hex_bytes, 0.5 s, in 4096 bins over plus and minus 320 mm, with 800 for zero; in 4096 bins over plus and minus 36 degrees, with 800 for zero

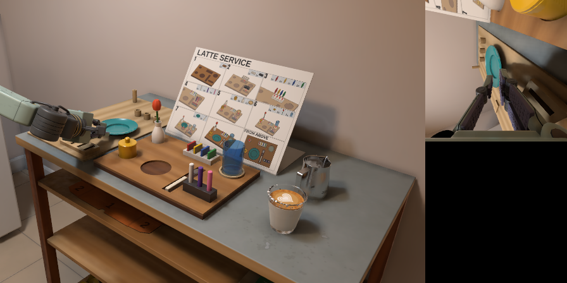R -308 489 1075, 25 42 87, -12 91 -41, 12. Base. Camera 546, 2 43 90, 100 -6 0

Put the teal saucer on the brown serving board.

7FC8198038298057FDE55800800800
